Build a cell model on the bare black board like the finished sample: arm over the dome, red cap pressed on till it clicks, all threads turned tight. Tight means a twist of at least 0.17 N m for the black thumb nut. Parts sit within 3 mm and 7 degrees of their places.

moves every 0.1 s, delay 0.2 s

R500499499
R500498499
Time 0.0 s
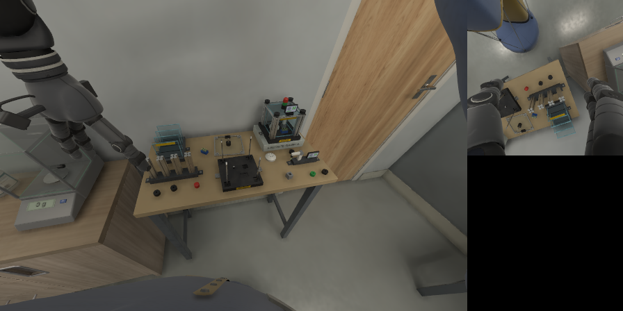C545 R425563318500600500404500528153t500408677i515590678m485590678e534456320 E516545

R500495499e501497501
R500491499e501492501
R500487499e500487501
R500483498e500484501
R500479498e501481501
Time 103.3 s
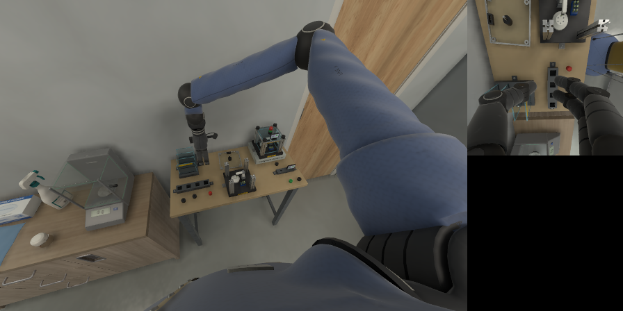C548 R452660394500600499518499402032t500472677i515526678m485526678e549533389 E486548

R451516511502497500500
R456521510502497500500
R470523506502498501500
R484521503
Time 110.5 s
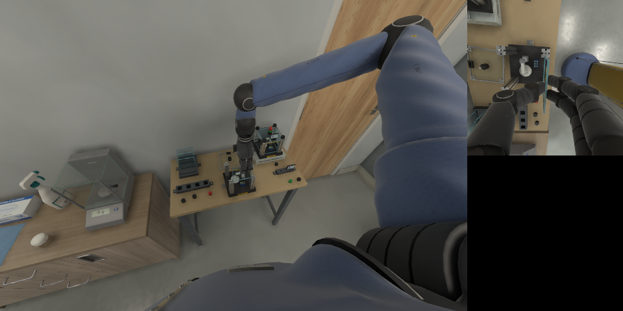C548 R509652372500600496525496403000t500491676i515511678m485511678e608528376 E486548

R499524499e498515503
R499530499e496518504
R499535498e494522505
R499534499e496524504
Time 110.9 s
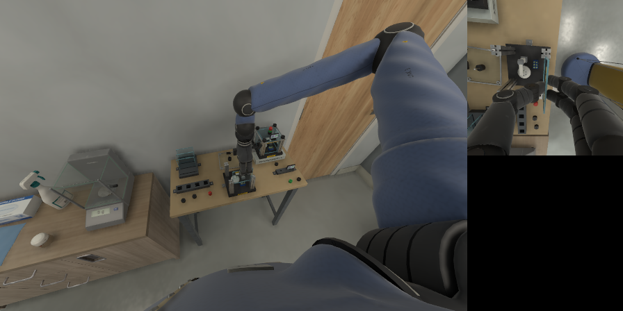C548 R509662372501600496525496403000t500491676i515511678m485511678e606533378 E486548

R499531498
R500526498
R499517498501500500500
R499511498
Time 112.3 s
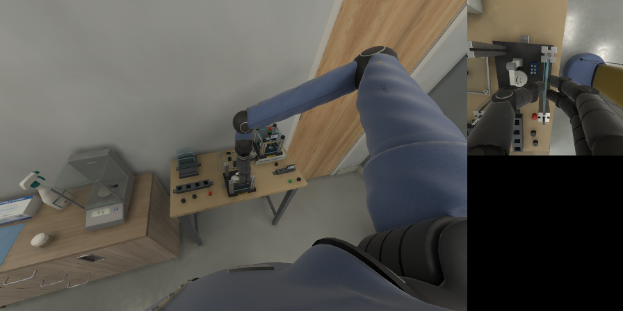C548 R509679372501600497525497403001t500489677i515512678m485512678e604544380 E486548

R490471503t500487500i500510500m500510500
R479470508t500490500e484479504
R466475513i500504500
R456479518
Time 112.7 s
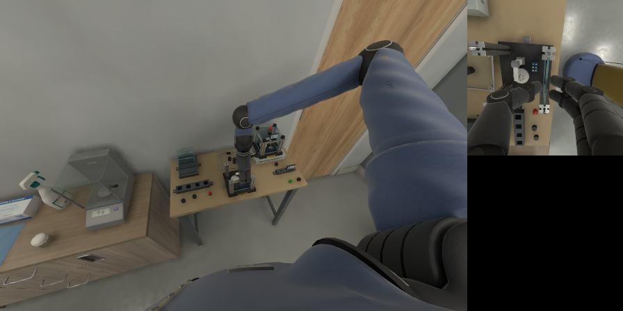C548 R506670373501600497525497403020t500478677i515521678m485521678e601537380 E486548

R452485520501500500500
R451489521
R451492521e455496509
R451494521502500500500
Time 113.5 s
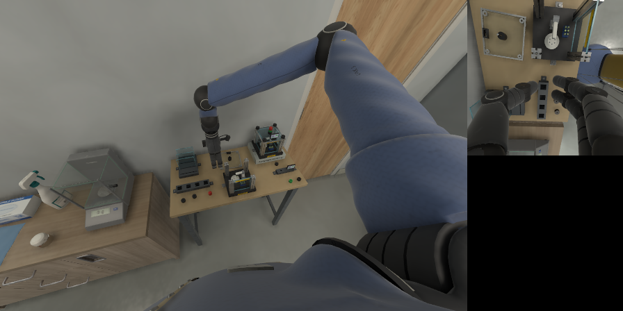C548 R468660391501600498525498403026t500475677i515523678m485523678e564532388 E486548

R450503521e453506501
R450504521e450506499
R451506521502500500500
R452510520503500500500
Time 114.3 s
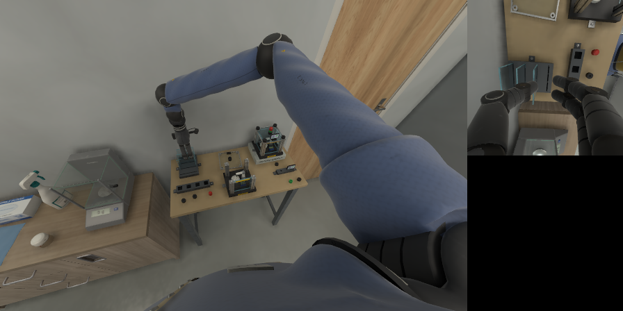C548 R428667409501600500525499403026t500475677i515523678m485523678e523541387 E486548

R496513502
hold
hold
hold
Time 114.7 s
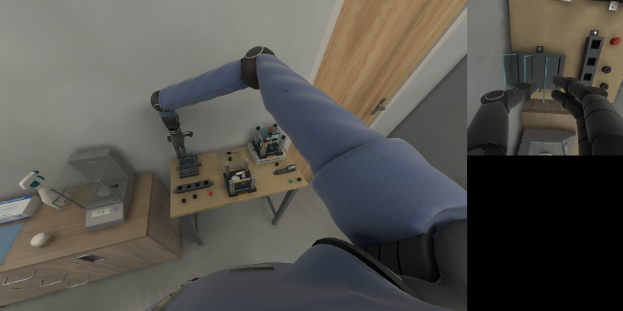C548 R423674412501600501525500403026t500475677i515523678m485523678e519546386 E486548

hold
hold
hold
hold
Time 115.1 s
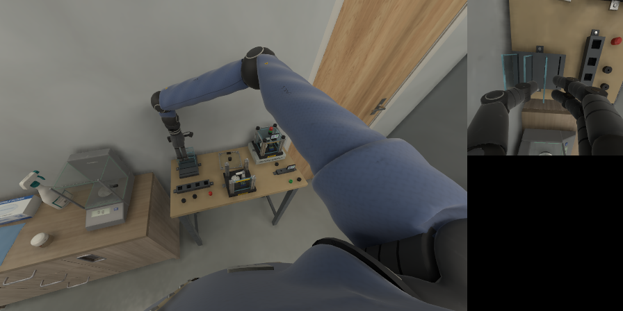C548 R422674412500600501525501403026t500475677i515523678m485523678e519546386 E486548

hold
R500507498t500504500i500496500m500496500
R500515499t500505500m500495500
R500517499t500505500i500495500m500495500
R499512499t500505500i500495500m500495500
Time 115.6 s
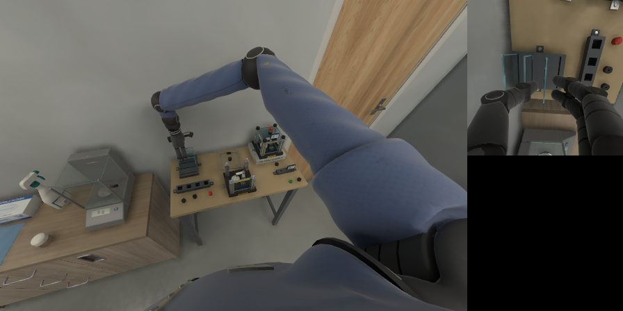C548 R423676412501600501525501403022t500477677i515522678m485522678e519548386 E486548

R499509499t500505500i500495500m500495500
R500505499t500505500i500495500m500495500
R500502498t500505500i500495500m500495500
Rt500505500i500495500m500495500
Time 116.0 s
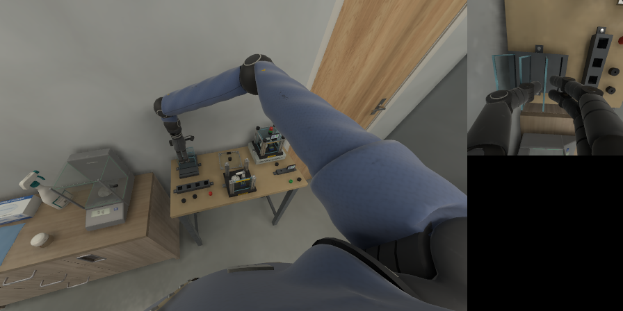C548 R423682412501600501525501403010t500484677i515516678m485516678e518551386 E486548

Rt500505500i500495500m500495500
Rt500505500i500495500m500495500
Rt500504499i500497499m500497499
R500497499t500510494i500492496m500492496
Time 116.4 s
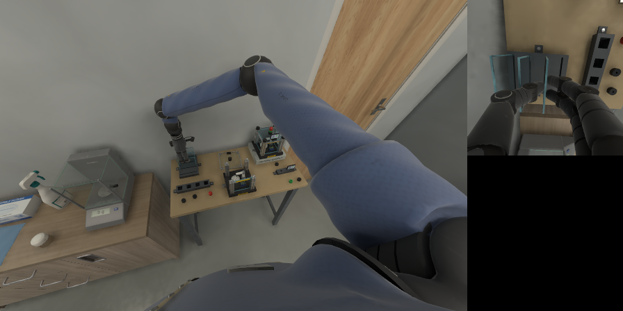C548 R423682412500600501525501403000t500488677i515511678m485511679e518551386 E486548

R500488499t500517490i500487493m500487493e499493500
R500476499t500518490i500486493m500486493e502485501
R506465498500501501500t500518491m500486494e511479502
R514459497
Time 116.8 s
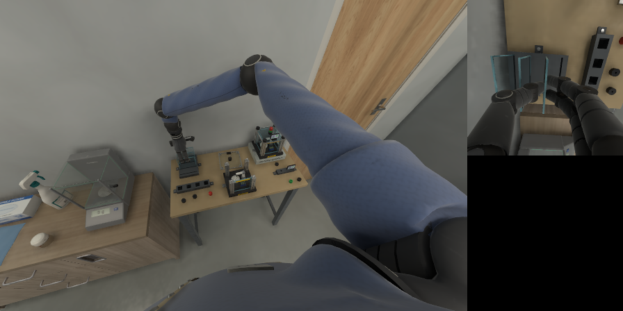C548 R423679412500600501525501403000t500490676i515510677m485509678e519547386 E486548

R527459495499500500500
R537460494498500500500
R544465493498500501500
R547468493498500501500
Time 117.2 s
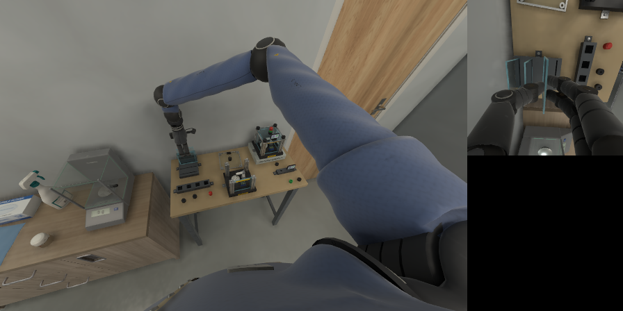C548 R431663411499600501524501403000t500490676i515510677m485510678e533536388 E486548

R548471493498500501500
R549472493497500500500e551481498
R550474492497500500500
R550476492497500500500
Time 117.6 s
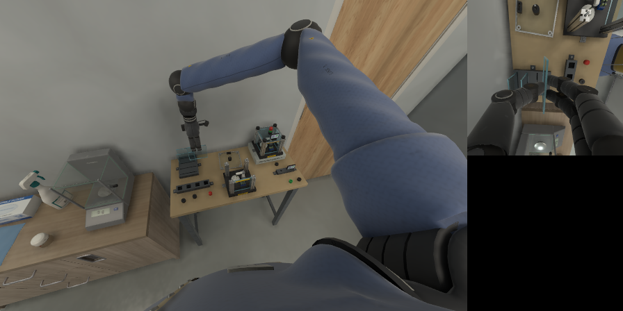C548 R451650408497600500524500403000t500490676i515510677m485510678e556528388 E486548

R552478492498500501500
R552480492498500501500
R553482493497500500500e553493488
R553485493497500500500e553492485
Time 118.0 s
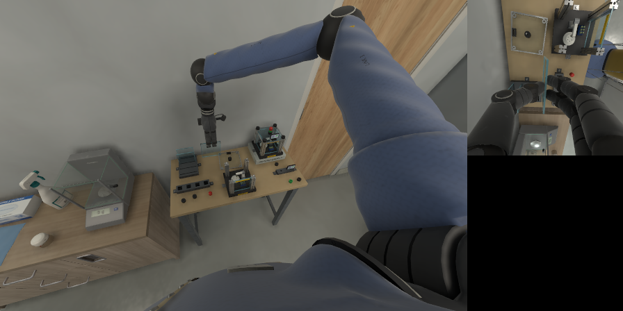C548 R472641405495600498524499403000t500490676i515510677m485510678e581523384 E486548

R553491492498499501500
R551499492498499501500
R539511494498500500500
R523522496
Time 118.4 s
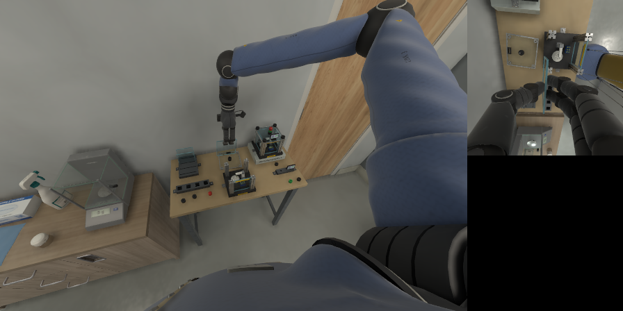C548 R495636403493600495525497403000t500490676i515510677m485510678e603521377 E486548

R508526498499500499500
R501522499e499512503
R499512498
hold
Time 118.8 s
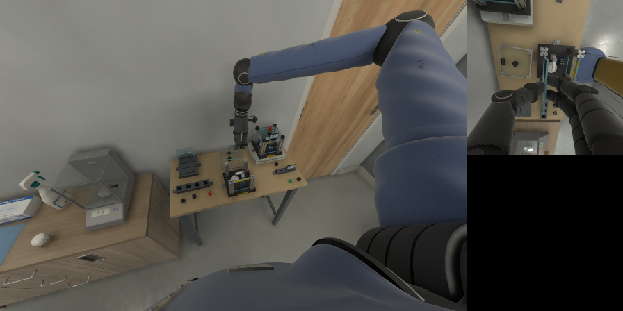C548 R503645402493600493525495403000t500490676i515510677m485510678e606527377 E486548

hold
hold
R499498499
hold
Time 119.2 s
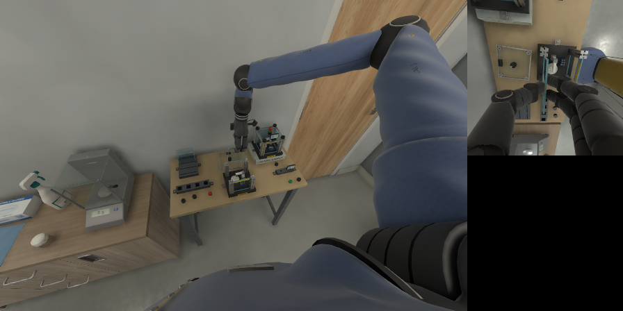C548 R504648402493600493525495403000t500490676i515510677m485510678e607528377 E486548

hold
hold
hold
R499500498
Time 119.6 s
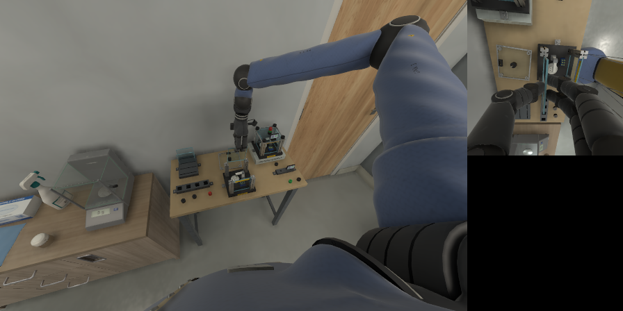C548 R504648402493600493525495403000t500490676i515510677m485510678e607528377 E486548

R499502498501500500500
R499504499
R500505499
R501504499
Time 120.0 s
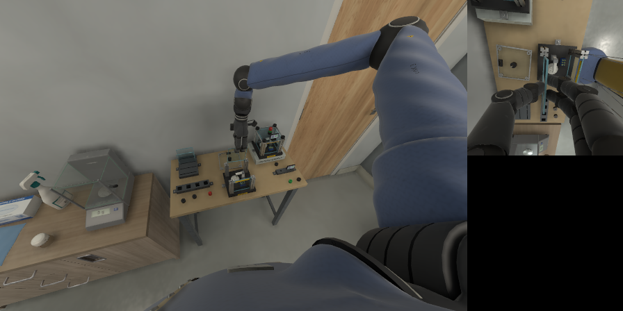C548 R503649402493600494525496403000t500490676i515510677m485510678e607528377 E486548

R501503499
R498502498501500497500
R495503497502500495500
R492502497502500494500
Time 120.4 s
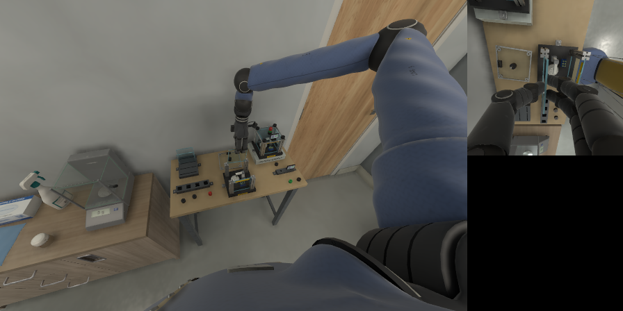C548 R504651402495600494524496403000t500490676i515510677m485510678e605529377 E486548

R492501497501500495500
R495500498501500496500
R498499498
hold
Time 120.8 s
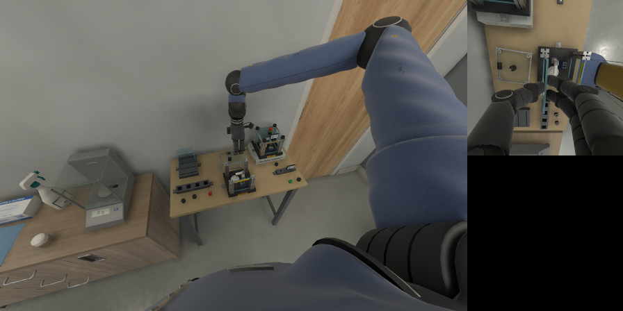C548 R502652401502600496524496403000t500490676i515510677m485510678e598528380 E486548

hold
hold
hold
hold
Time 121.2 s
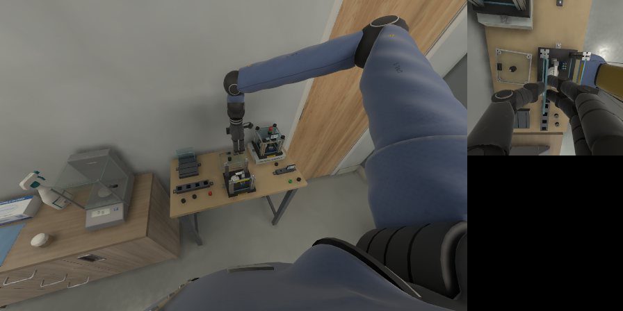C548 R502652401502600496524496403000t500490676i515510677m485510678e597528380 E486548

hold
R500506499
R500514499
R500524498e498515503
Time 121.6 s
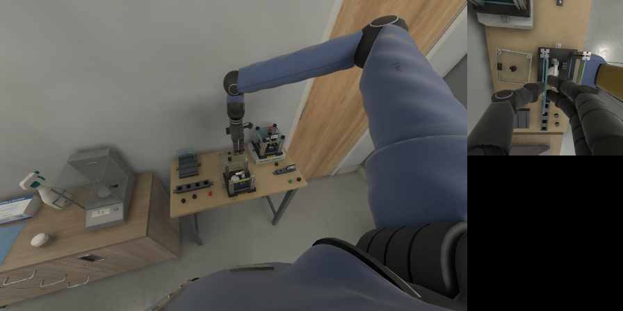C548 R502653401502600496524496403000t500490676i515510677m485510678e597529381 E486548

R499530499e495517504
R499534499e496520504
R499535498
R500531498
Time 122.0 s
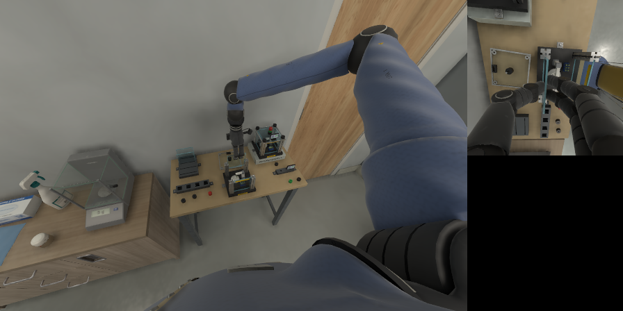C548 R501666401502600496524495403000t500490676i515510677m485510678e595535382 E486548

R499525498
R499517498
R499510499
R499504499
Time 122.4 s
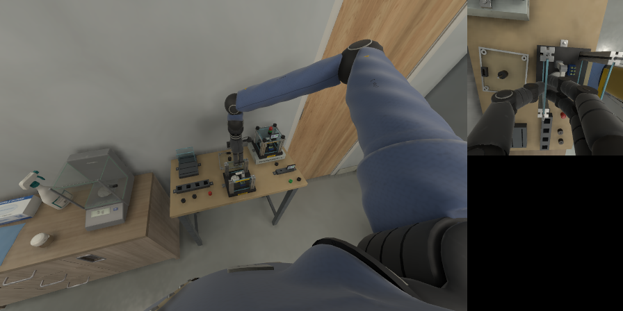C548 R502677401502600496524495403000t500490676i515510677m485510678e593542383 E486548

hold
hold
hold
hold
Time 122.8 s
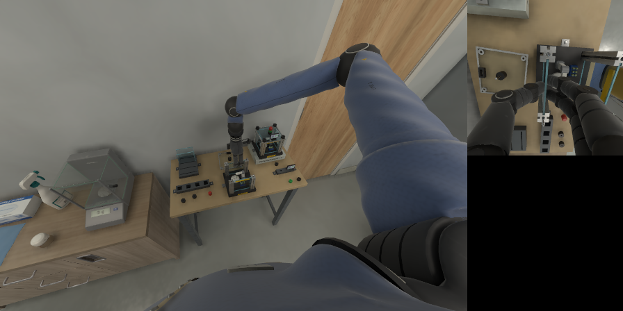C548 R502679401502600496524496403000t500490676i515510677m485510678e593543384 E486548

R499498499t500513494i500490496m500489495
Rt500504498i500496498m500496498
Rt500499500i500501500m500501500
R499496499t500498500i500502500m500502500
R499487499t500497500i500503500m500503500
R498477499t500496500i500504500m500504500
R489471501t500489500i500511500m500511500e497483500
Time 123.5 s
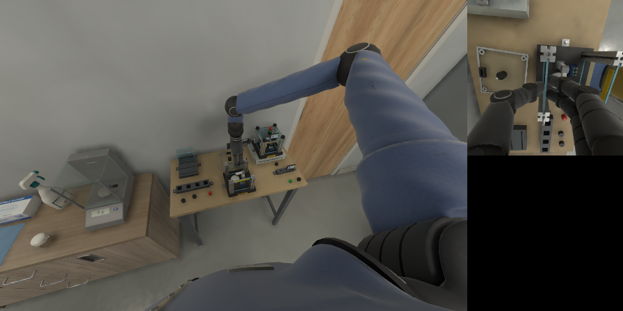C548 R502677401502600496524496403003t500487676i515512678m485512678e594542383 E486548

R478470504t500490500e486482503
R464474507500499500500e471488507
R454480510t500497500e462492509
R448486512501500500500
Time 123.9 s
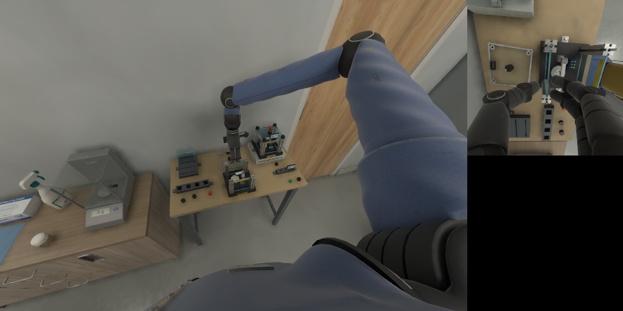C548 R493665404501600497525496403023t500476676i515522678m485522678e587535385 E486548

R447490512m500501500
R447493512502500500500
R448495512
R447496512502500501500e450502503
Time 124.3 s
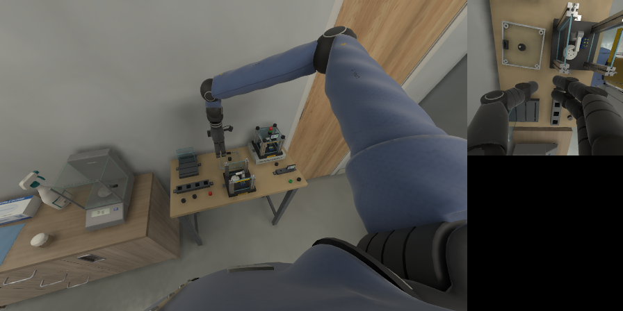C548 R472661409502600497524497403025t500475676i515523678m485523678e568535388 E486548

R447498512
R446501512502500501500
R447504512
R448506512502500501500
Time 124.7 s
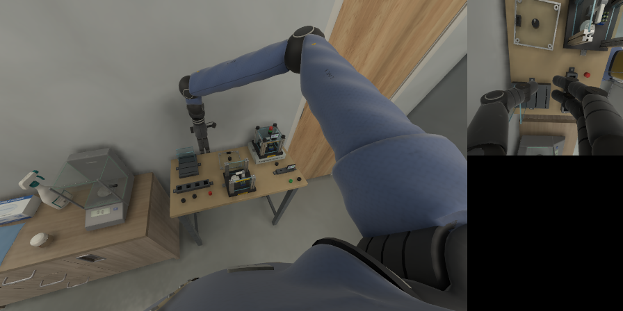C548 R450660415501600498524498403026t500475676i515523678m485523678e546535389 E486548

R448509512
R451515511502500501500e447516492
R455520510
R469522506502500501500
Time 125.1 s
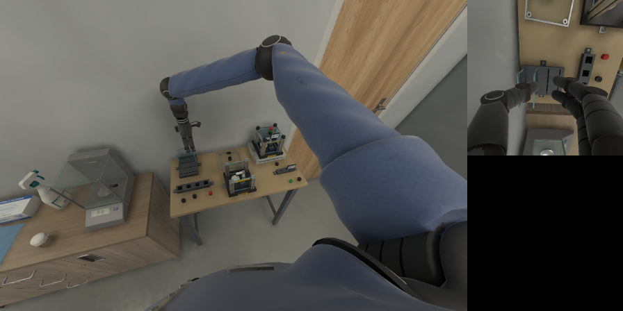C548 R428665420501600499524499403026t500475676i515523678m485523678e524541387 E486548

R484521502
R496513501502500501500
hold
hold
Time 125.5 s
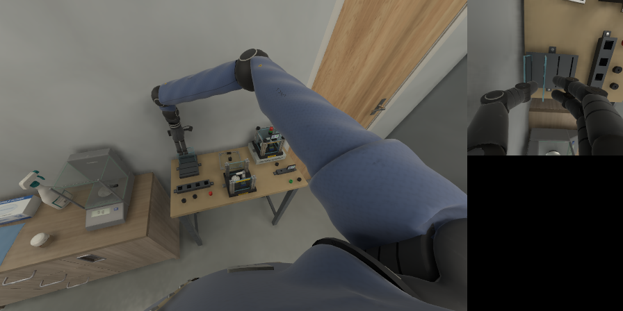C548 R420674423500600500525500403026t500475676i515523678m485523678e515548384 E486548

hold
hold
R499507499t500503500i500496500m500496500
R500515499t500504500m500495500
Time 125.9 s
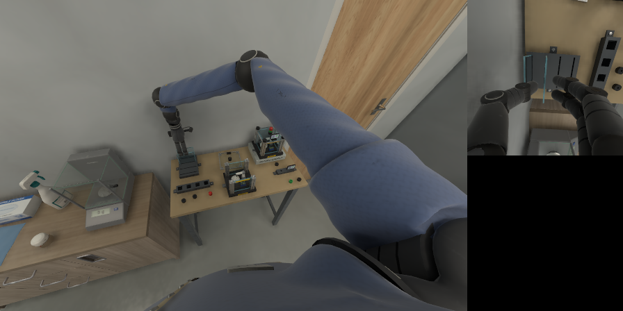C548 R420674423500600501525501403026t500475676i515523678m485523678e515548385 E486548

R500517499t500504500i500496500m500495500
R500513499t500504500i500496500m500495500
R500508498t500504500i500496500m500495500
R500504498t500504500i500496500m500495500
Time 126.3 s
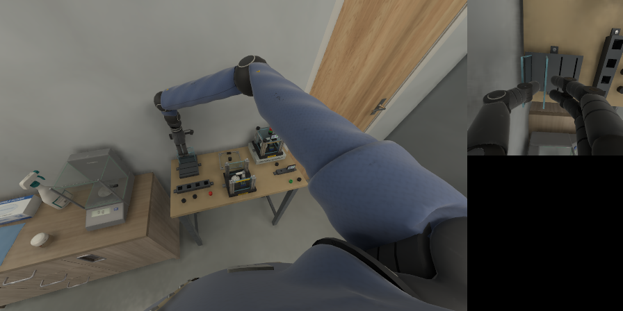C548 R420681423500600501524501403016t500480676i515519678m485518678e514552384 E486548

Rt500504500i500496500m500495500
R499500499t500504500i500496500m500495500
Rt500504500i500496500m500495500
Rt500504500i500495500m500495500
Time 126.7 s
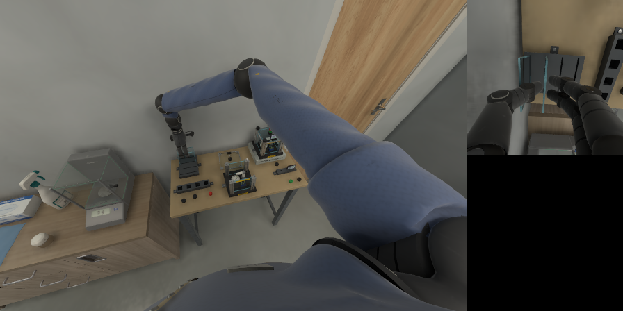C548 R420682423500600501524501403006t500485676i515514678m485512678e514553384 E486548

Rt500504500i500495500m500496500
Rt500499500i500495500m500500499
Rt500506497i500496498m500494497
R500497498t500514494i500492496m500489495
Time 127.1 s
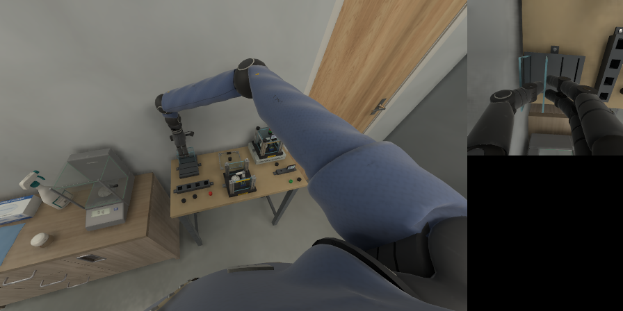C548 R420682423500600501525501403000t500487677i515510679m485510679e514553384 E486548

R500488498t500520490i500488493m500485493
R500476498500500499500t500518491
R504465496500497499500t500518491i500487494m500485494
R511460492499493499500
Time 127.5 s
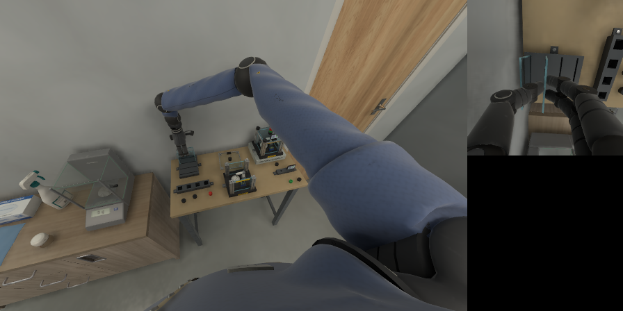C548 R420678423500600501525501403000t500489676i515509677m485509678e515550384 E486548

R522460486499486499500t500517492e523466504
R532462481499479499500
R538464478498476499500
R540467477497474498500
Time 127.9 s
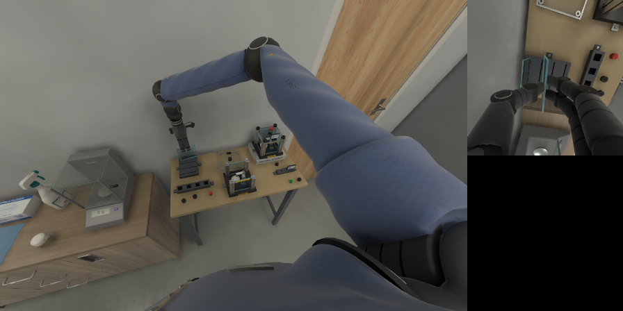C548 R429662418501600501543501410000t500489676i515509677m485508678e525536386 E486548

R541471476497473498500
R541473475497472498500
R542474475497472498500
R543475474497471498500
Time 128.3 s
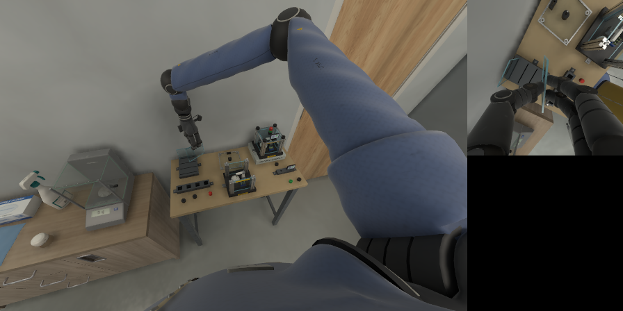C548 R446649408502600500574498433000t500489676i515509677m485508678e542521386 E486548

R545478474496471498500
R546480474496470498500e537474492
R547482473496470499500e537477491
R546484472496470499500e538479490
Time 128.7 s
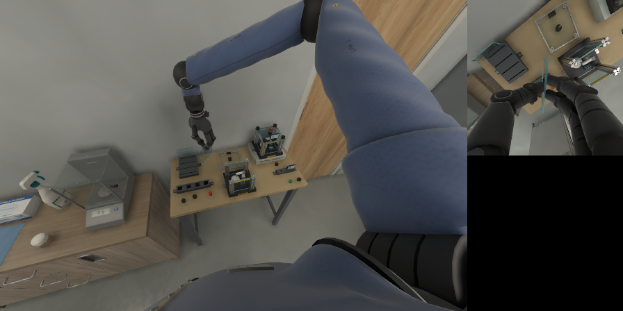C548 R465640398505600498595495469000t500489676i515509677m485508678e559510384 E486548

R547491473495470499500
R544499474495471499500
R533512480496478499500
R519522488498487499500
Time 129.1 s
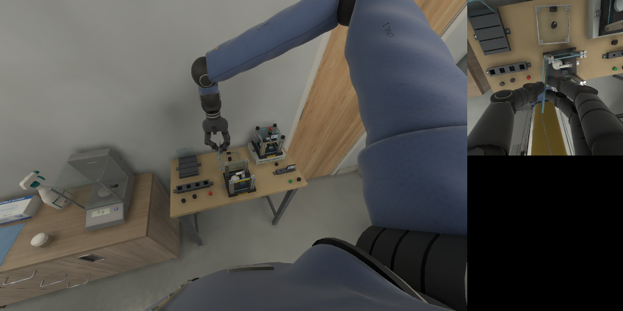C548 R484637387506600496599494512000t500489676i515509677m485508678e575502380 E486548

R508525494499494499500
R501522497499498499500
R499512498
hold
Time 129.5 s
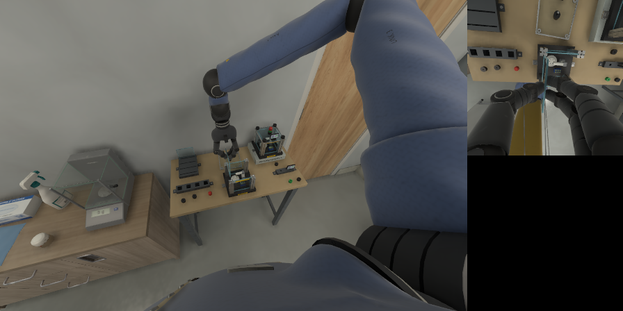C548 R490646384508600495597494525000t500489676i515509677m485508678e577508381 E486548

R500498498
hold
hold
hold
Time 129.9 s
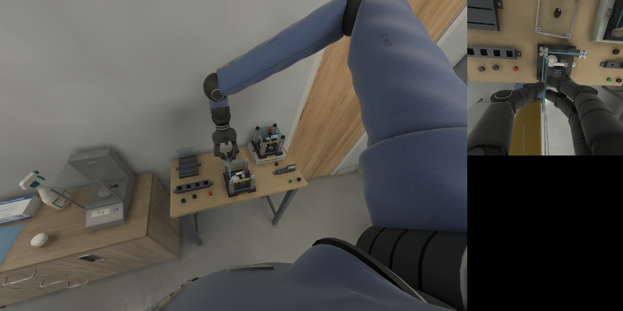C548 R490647384508600495597494525000t500489676i515509677m485508678e577508381 E486548

hold
hold
R499500499499498500500
R499502500499497500500e497501501
